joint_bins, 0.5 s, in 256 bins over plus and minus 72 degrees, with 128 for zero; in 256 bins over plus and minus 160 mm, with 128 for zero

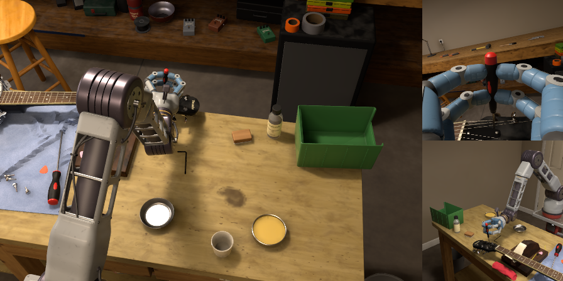R joints 5 44 117 -18 -72 107, 982 8 182, 98 20 0, 20 -96 -20, 9, tips 19 -13 130, 18 12 130, -18 9 131, -18 -10 131. Torso joints 466. Base. Camera 4 -371 1194, 60 15 -79, 21 -98 -2

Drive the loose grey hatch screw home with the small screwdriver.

148 150 82 41 101 165 0 128 128 128 128 128 128 128 128 128 128 128 128 128 128 128 128
